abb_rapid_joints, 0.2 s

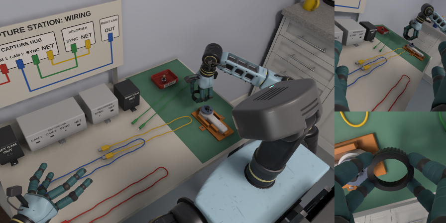R joints 66 56 -58 98 -105 99 -129, 512 -300 87, 9 -1 -100, 96 -27 9, 39, tips 20 -27 130, 19 28 131, -19 28 131, -19 -28 131. L joints -2 26 52 119 -63 96 -111, 372 333 246, 51 -86 -7, -78 -49 39, 112, tips 19 66 131, 19 -66 131, -19 -66 131, -19 66 131. Torso joints 609. Base. Camera -46 394 897, 50 -47 -73, -61 -79 8
T_ROB_R: MoveAbsJ [66.5,56.5,-58.0,97.7,-105.1,99.2,-128.6], vmax, fine, tool0;
T_ROB_R: g_MoveTo 38.8;
T_ROB_R: Set_thumb [19.8,-26.7,129.8];
T_ROB_R: Set_index [18.6,28.3,130.7];
T_ROB_R: Set_middle [-18.6,28.2,130.6];
T_ROB_R: Set_ring [-18.6,-27.5,130.5];
T_ROB_L: MoveAbsJ [-2.0,26.4,52.1,118.7,-63.4,96.5,-111.4], vmax, fine, tool0;
T_ROB_L: g_MoveTo 111.7;
T_ROB_L: Set_thumb [18.6,66.1,131.0];
T_ROB_L: Set_index [18.6,-66.1,131.0];
T_ROB_L: Set_middle [-18.6,-66.1,131.0];
T_ROB_L: Set_ring [-18.6,66.2,131.0];
Set_torso [608.6];
Set_base [0.0,0.0,0.0];

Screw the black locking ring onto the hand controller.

T_ROB_R: MoveAbsJ [64.2,63.9,-57.1,108.7,-103.9,96.3,-136.4], vmax, fine, tool0;
T_ROB_R: g_MoveTo 24.3;
T_ROB_R: Set_thumb [19.0,-0.2,119.1];
T_ROB_R: Set_index [18.6,-15.2,108.8];
T_ROB_R: Set_middle [-18.6,-15.1,108.8];
T_ROB_R: Set_ring [-18.6,14.3,109.2];
T_ROB_L: MoveAbsJ [-2.0,26.4,52.1,118.8,-63.4,96.5,-111.4], vmax, fine, tool0;
Set_base [0.2,0.1,0.0];
